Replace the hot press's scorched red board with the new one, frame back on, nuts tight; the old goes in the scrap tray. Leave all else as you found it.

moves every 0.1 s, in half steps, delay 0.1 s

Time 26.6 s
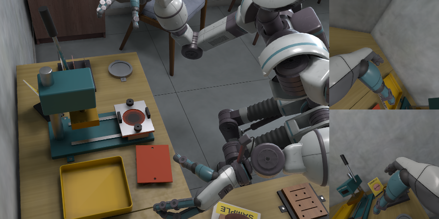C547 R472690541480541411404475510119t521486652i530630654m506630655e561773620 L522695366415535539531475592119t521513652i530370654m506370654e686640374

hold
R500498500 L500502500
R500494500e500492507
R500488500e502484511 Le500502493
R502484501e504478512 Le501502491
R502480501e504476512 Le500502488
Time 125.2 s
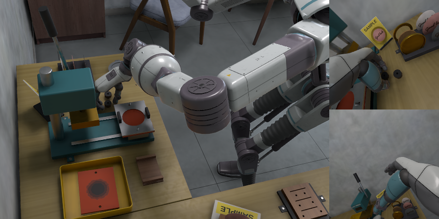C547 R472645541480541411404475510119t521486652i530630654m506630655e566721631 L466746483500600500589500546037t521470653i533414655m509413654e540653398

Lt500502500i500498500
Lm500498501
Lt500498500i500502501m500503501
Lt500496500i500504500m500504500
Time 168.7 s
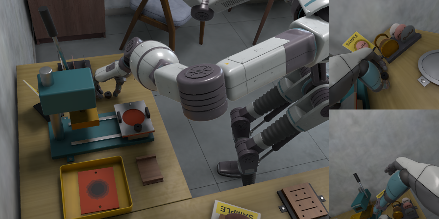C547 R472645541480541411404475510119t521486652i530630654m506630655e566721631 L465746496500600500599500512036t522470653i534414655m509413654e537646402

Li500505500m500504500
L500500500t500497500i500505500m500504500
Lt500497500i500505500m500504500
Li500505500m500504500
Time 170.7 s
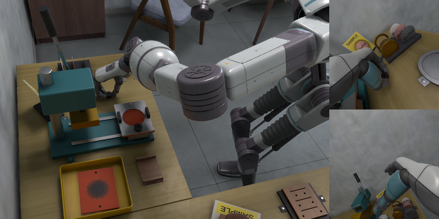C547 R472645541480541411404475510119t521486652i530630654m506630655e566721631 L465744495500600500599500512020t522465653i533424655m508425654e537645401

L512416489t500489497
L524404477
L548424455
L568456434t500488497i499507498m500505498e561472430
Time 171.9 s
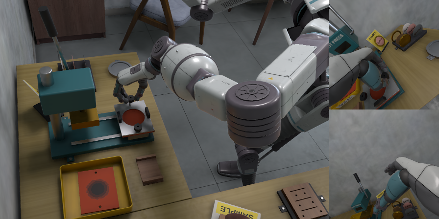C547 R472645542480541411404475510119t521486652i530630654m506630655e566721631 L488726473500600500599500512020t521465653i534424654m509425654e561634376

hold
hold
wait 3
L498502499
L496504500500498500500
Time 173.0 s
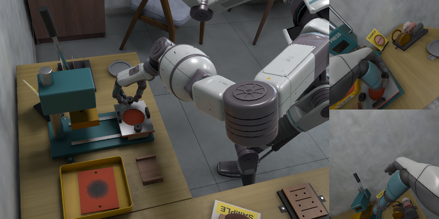C547 R472645541480541411404475510119t521486652i530630654m506630655e565721631 L487728473500600500599500513020t521465653i533424654m509425654e560635376

L500512500
L500508500
hold
Lt501488497
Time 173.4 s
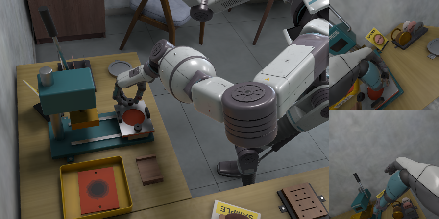C547 R472645541480541411404475510119t521486652i530630654m506630655e566721631 L487730473500600500599500513022t521466653i534424655m509425654e560636376

hold
Lt501487497i499506499m500506498
Lt500493499i500503500m500503499
Lt500499500i500501500m500501500
Lt500501500i500499500m500499500
hold
Lt500501500i500499500m500499500
Li500498500m500498500
Lt500503500i500496500m500496500
hold
Lt500502500m500497500
Lt500499500i500498500m500497500
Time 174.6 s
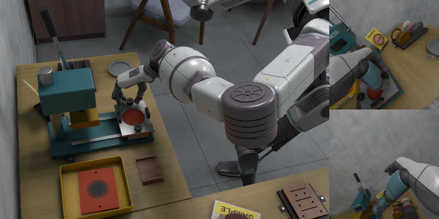C547 R472645541480541411404475510119t521486652i530630654m506630655e566721631 L487730473500600500599500513029t521469653i534420655m509420654e560636376

Lt500498500
Lm500498500
Li500499500
Lt500499500
hold
Lt500501500i500498500m500499500
L498500499t500504500i500495500m500495500
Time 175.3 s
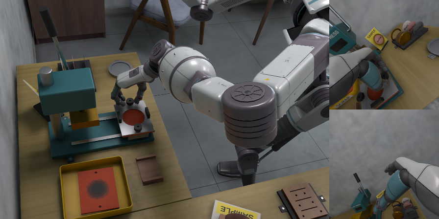C547 R472645541480541411404475510119t521486652i530630654m506630655e565721631 L487730473500600500599500513030t521467653i534417655m509417654e560636376

L497500498t500508500i500492500m500492500
L493500500t500509500i500491500m500491500
L491500504
L488500504
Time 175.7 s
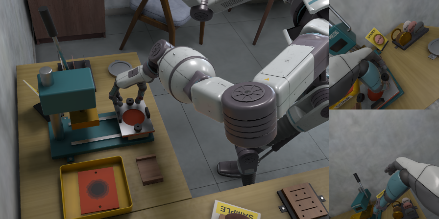C547 R472645541480541411404475510119t521486652i530630654m506630655e566721631 L486730473500600500599500513048t521476653i534408655m509408654e559636377

L487502501
L488500497
L489500491
L488500478
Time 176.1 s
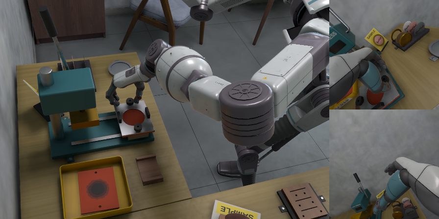C547 R472645542480541411404475510119t521486652i530630654m506630655e566721631 L484730473500600500599500513052t522480654i534407655m509407654e559636377

L483502468
L476502468t499495499
L466502478t500492499
L463502498500500500500t501491499
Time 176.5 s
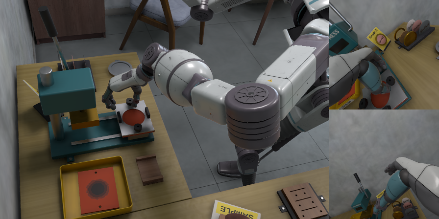C547 R473645541480541411404475510119t521486652i530630654m506630655e566721631 L480730467500600500599500513055t519482653i534407655m509407654e561636375

L464502515t503491499e474492522
L476500530t504493500
L488500537t507496500
L507502540t507500501
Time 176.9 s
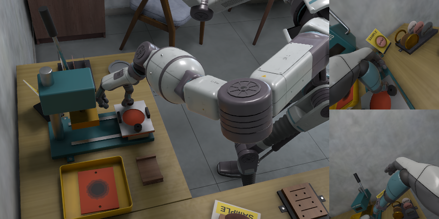C547 R472645541480541411404475510119t521486652i530630654m506630655e566721631 L474730471500600500599500512041t518469652i534407655m509407654e556635380

L522502533t507506501
L532502520t504509502
L537504505t501511502
L535502487t498512502
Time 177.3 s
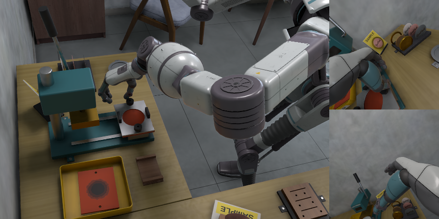C547 R472645542480541411404475510119t521486652i530630654m506630655e566721631 L479730476500600500599500513044t528471653i534407655m509407654e555636381

L527502472t495510501
L513502461t492508500
L497504460t492502499
L481502467t492497499
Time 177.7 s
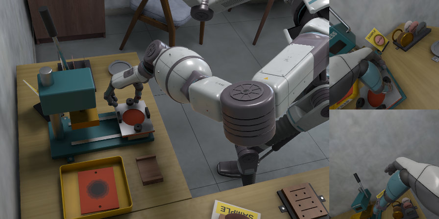C547 R473645541480541411404475510119t521486652i530630654m506630655e566721631 L483730470500600500599500513058t523485654i534407655m509407654e560636376

L468502480t495494499e500492500
L464500496t497493500e484488514
L465500513t500492500e474492522
L477500528t503492500e474504522
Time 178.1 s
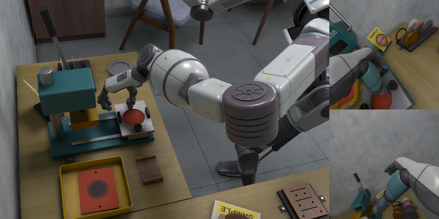C547 R472645541480541411404475510119t521486652i530630654m506630655e566721631 L476730468500600500599500513054t513481653i534407655m509407654e559635377

L488500537t507493500e473506523
L507502540t508498500e474502522
L522502536t509503501
L534504522t508508502
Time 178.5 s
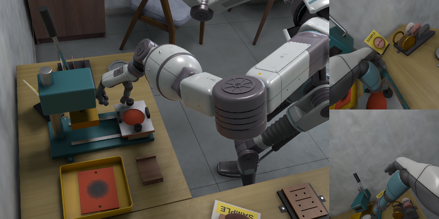C547 R472646541480541411404476510119t521486652i530630654m506630655e566722631 L476730474500600500599500513038t521466651i534407655m509407654e554635381

L539502506t505513502
L537504486t500513502
L532504473t496512501
L519504474t493509501
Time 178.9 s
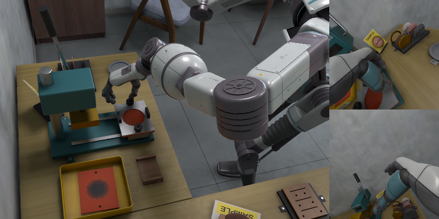C547 R472645542480541411404475510119t521486652i530630654m506630655e565721631 L482730474500600500599500513053t529480654i534407655m509407654e557636379

Lt492503500
Lt493499499
Lt495497499
Lt496495499
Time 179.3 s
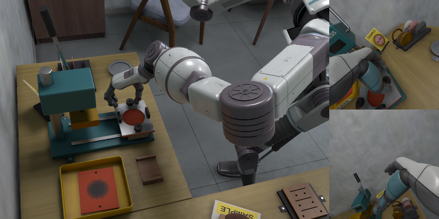C547 R472645541480541411404475510119t521486652i530630654m506630655e565721631 L483731472500600500599500513057t521484653i534407655m509407654e559636377

Lt497494499
Lt499493500
Lt499493500
Lt500493500
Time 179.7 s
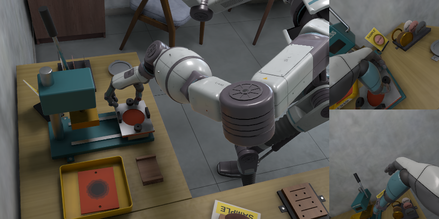C547 R472645541480541411404475510119t521486652i530630654m506630655e565721631 L483731472500600500599500513054t519482653i534407655m509407654e559636377

Lt501492499
Lt501491499
L495500490
L489500476t502491499
L479500470t502490499
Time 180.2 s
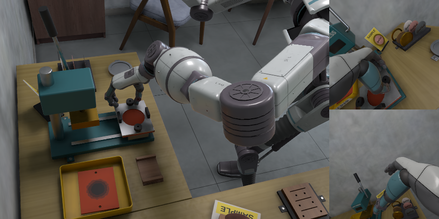C547 R472645542480541411404475510119t521486652i530630654m506630655e565721631 L483731471500600500599500513054t519481653i534407655m509407654e560636376

L467500477t502489499
L461498494t504489499
L463500514
L474500529t505496500e468492527
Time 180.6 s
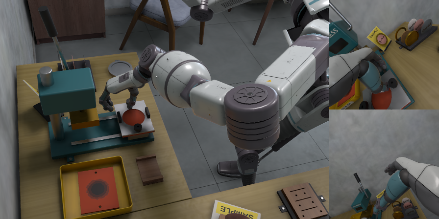C547 R472645541480541411404475510119t521486652i530630654m506630655e565721631 L477731467500600500599500513045t520472652i534407655m509407654e559636377

L488500537t503500500e467492529
L505500537t503504501e476498523
L520502532t502506501
L532502520t502509502
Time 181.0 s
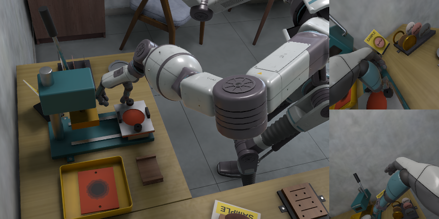C547 R472645542480541411404475510119t521486652i530630654m506630655e566721631 L475730474500600500599500513040t523467652i534407655m509407654e554635381

L539504506t500511502
L536502485t497513502
L528502471t494511501
L513502461t491508500
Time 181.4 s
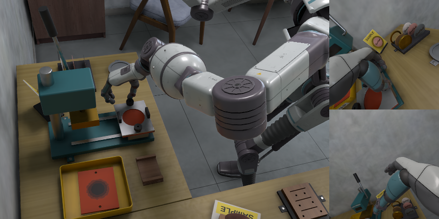C547 R472645542480541411404475510119t521486652i530630654m506630655e566721631 L482730475500600500599500513051t528478654i534407655m509407654e557636379

L496504457t491502499
L478504467t492498499
L467502481t495495499
L466500502t498494499
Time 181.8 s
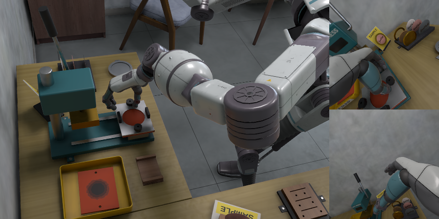C547 R472645541480541411404475510119t521486652i530630654m506630655e566721631 L480731467500600500599500513057t518484653i534407655m509407654e561636376

L469500516t501494499
L479500529t504493500e469494526
L492500538t507495500
L509500539t510497501
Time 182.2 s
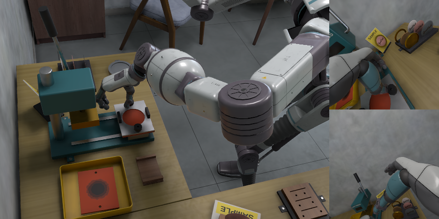C547 R472645541480541411404475510119t521486652i530630654m506630655e566721631 L475731470500600500599500512048t511476652i534407655m509407654e556635380

L525500535t513503502
L538502519t510508502
L544504502t506512502
L533498490t500512502
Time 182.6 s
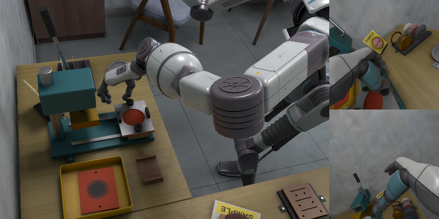C547 R472645542480541411404475510119t521486652i530630654m506630655e566721631 L479731476500600500599500513043t527470652i534407655m509407654e555636381

L518488490t497511501
L507480493t494508501
L504478498t493504500
L517482496t494500500
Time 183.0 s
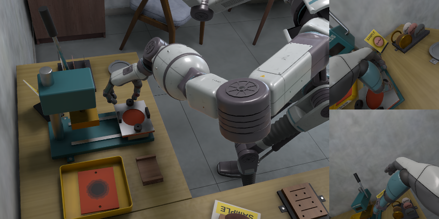C547 R472645541480541411404475510119t521486652i530630654m506630655e566721631 L482728474500600500599500513055t525482654i534407655m509407654e557635378

L534490491t497496499e520492484
L536496488t499495499
hold
hold
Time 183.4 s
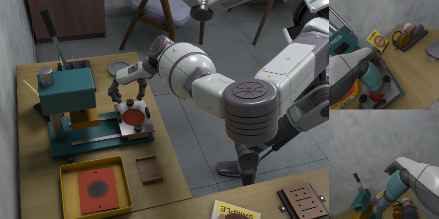C547 R472645541480541411404475510119t521486652i530630654m506630655e566721631 L488726472500600500599500513052t521479653i534407655m509407654e561634376

hold
hold
hold
L501502498500498500500i500501500
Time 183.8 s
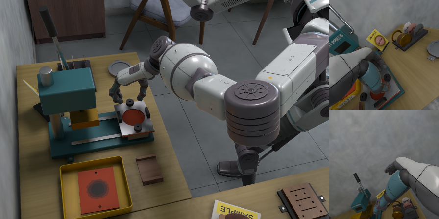C547 R472645542480541411404475510119t521486652i530630654m506630655e566721631 L488726473500600500599500513051t521478653i534407655m509407654e561634376

L501512498500484500500t500497500i500504500m500504500
L500522500500470500500t500496500i500505500m500505500
L501524503500462500500t500496500i500505500m500505500
L499518502498458499500t500496500i500504500m500504500
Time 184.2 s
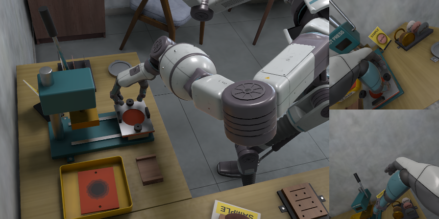C547 R472645541480541411404475510119t521486652i530630654m506630655e566721631 L488729472500600501597500526044t522475653i534411655m509411654e557637379

L499510502498440499500t500496500e447512549
L499504502498420499500e436514563
L499500502497410501500t500499500i500502500m500501500
L498500503497408501500t500495499i500504499m500503499
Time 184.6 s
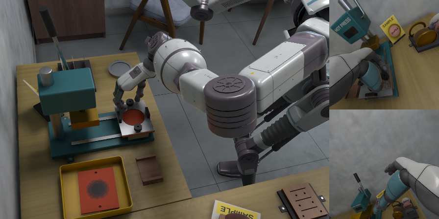C547 R472645541480541411404475510119t521486652i530630654m506630655e566721631 L488731473500600501575499566037t522471653i534414655m509414654e546640389

L499500502497408498500t500498500i500501500m500501500e440506576
L499500502497408498500t500496500i500501500m500502500e437464583
L497498501496408500500t500501501i500498501m500499501e441428586
L499498502497414498500e454438572
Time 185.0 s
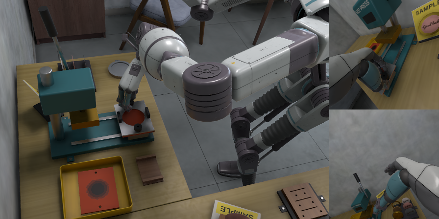C547 R472645541480541411404475510119t521486652i530630654m506630655e566721631 L487731473500600501521499598032t522468653i534416655m509416654e535636404

L497496501498442499500
Lm500499500
hold
hold
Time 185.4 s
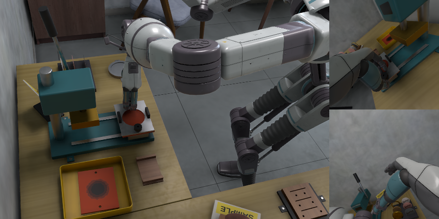C547 R472645542480541411404475510119t521486652i530630654m506630655e566721631 L487731473500600500487500599035t522470654i534415655m509415655e532632409

hold
Lt500495500i500506500m500504500
Lt500494500i500507500m500505500
Lt500494500i500507500m500505500
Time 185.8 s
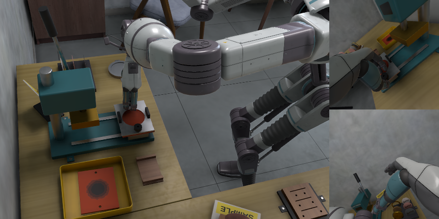C547 R472645542480541411404475510119t521486652i530630654m506630655e566721631 L487731473500600500488500599030t522468654i534417655m509416655e532632409

Lt500495500i500507500m500506500
Lt499500500i500507500m500505500
Li500507499m500502499
Lt500494498i499504498m500502498
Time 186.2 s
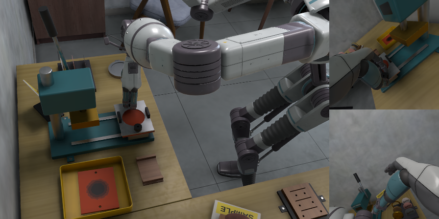C547 R472645541480541411404475510119t521486652i530630654m506630655e566721631 L487731473500600500487500599022t522465654i534425656m509421655e532632409

Lt501485496i499505497m500505497
Lt502479494i498508497m499508497
Lt501485496i499507498m499506498
L500498500500518500500e503486495
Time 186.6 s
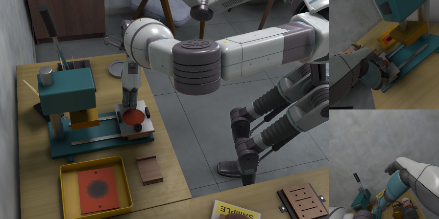C547 R472645542480541411404475510119t521486652i530630654m506630655e566721631 L487731473500600500488500599019t522463653i534425655m509422654e532633409

L501498498500552500500
L501498498500578500500t501486496m500507498
L503500499500588500500t502483495i498509497e531466456
L504500498502590501500t502481495m500508497
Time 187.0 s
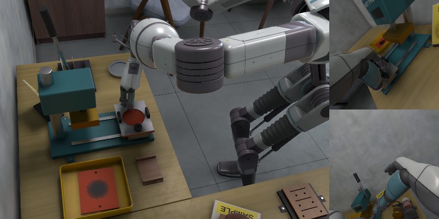C547 R472645542480541411404475510119t521486652i530630654m506630655e566721631 L487731473501600500525500597019t522463653i534426655m509422654e535627405

L502498497502592501500t502480495i498510497
L502500497502592501500t501480494e553474436
L502500497503590499500e564490422
L502500497503590499500e575512413
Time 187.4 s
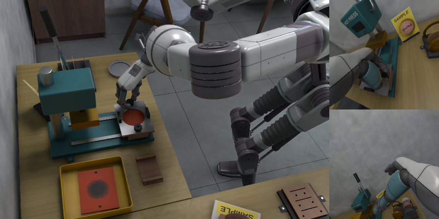C547 R472645542480541411404475510119t521486652i530630654m506630655e566721631 L487731473500600499578500563019t522463653i534426655m509423654e545623393

L502500497503590499500e583528408
L502500494502590501500e584530416
L502500494503588502500e584536423
L499500494504586500500e576524437
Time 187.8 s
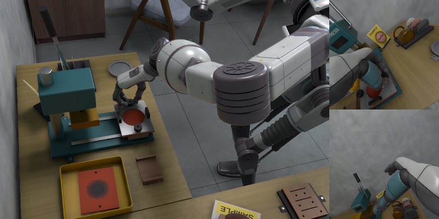C547 R472645541480541411404475510119t521486652i530630654m506630655e566721631 L488731473501600499600499505018t523462653i534425655m509422654e560628377

Re502502501 L499502494503586499500
L499500494503580499500e527466484
Re496504500 L500502496503566499500t497481494i497512496
L498500496503554499500
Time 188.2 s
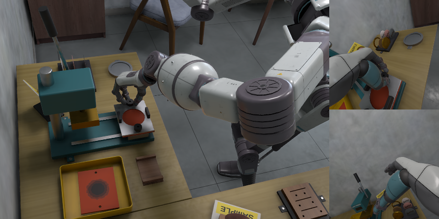C547 R472646541480541411404475510119t521486652i530630654m506630655e565722631 L488731473500600499587499451018t526462653i534424655m509423654e566624373

L499500497501548498500t494483495
L498500496501540498500
L498500496501524498500
Lt492483495
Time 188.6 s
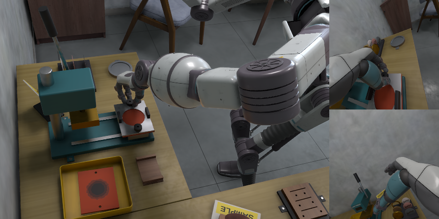C547 R472645541480541411404475510119t521486652i530630654m506630655e566721631 L488731473500600500568500427018t527462653i533424655m508423654e563614377

hold
L498500496500500500500
Lt491483494m500506498
hold
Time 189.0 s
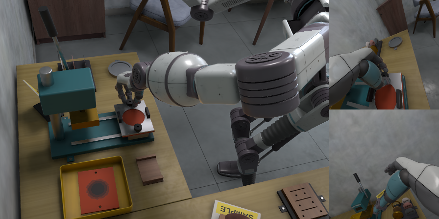C547 R472645542480541411404475510119t521486652i530630654m506630655e566721631 L488731473500600500567500426018t527462653i533424655m508423654e563614377

Lt494486495i499511496m500505498
Lt496494498i500505498m500502499e502508497
L498498496t500501500i499500500m500500499e504516493
Re500500500 Li499499500m500499500e509518489
L499496497t499501500m500499500e509516489
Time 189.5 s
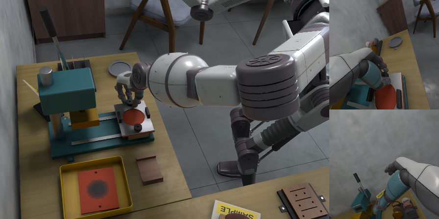C547 R472645542480541411404475510119t521486652i530630654m506630655e566720631 L488730472500600500567500426020t528463653i534422656m508422654e564616376

L499498497i500500499m500499500e510518488
L498492499t499502500i500499500m500498500e508516491
L498490499t498506500i499495499m500494500e508514491
L500484500t495509500i499491499m500492500e512512489
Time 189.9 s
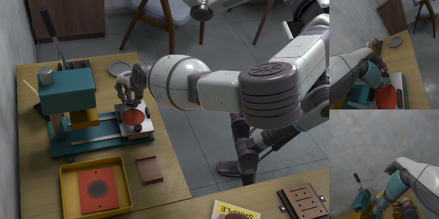C547 R472645541480541411404475510119t521486652i530630654m506630655e566721631 L488730472500600500567500426024t527465653i534420655m508420654e566619374

L500478500t495506500m501494501e513510487
L500476500t496502500i500497500e515508488
L499478502t498499500i501501500e510504492
hold
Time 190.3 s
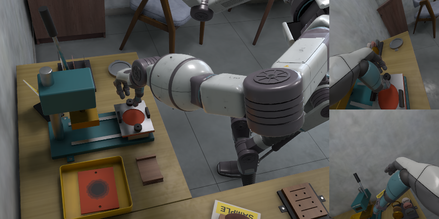C547 R472645541480541411404475510119t521486652i530630654m506630655e566721631 L487725472500600500567500426038t522471653i533412655m509413655e568621372

L500498500
hold
hold
L500474500t500503500i500498500m500498500e512508489
L501444498502500501500t500506500i500494500m500494500e525506480
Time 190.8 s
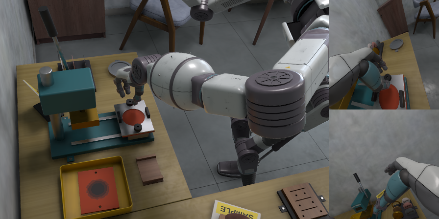C547 R472645541480541411404475510119t521486652i530630654m506630655e566721631 L488723472500600500567500426037t522471653i534413654m509413655e569622371

L509416494506498506500t500509500i500491500m500491500
L518408490510494514500t500511500i500489500m500489500
L533428485518492521500t500512500i500489500m500489500
L541452481522490526500t500512500i500489500m500489500
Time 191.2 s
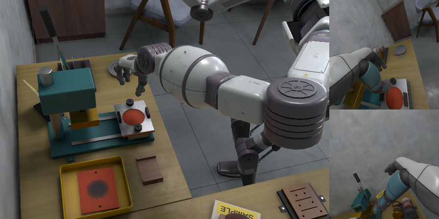C547 R472645542480541411404475510119t521486652i530630654m506630655e566721631 L490707471491599506569511429061t522483653i534401655m509401655e582623363

L543468478524488529500t500512500i500489500m500489500
L543472478526488531500t500511500i500489500m500489500
L545474479526488531500t500511500i500489500m500489500
L543472480526490531500t500511500i500489500m500489500
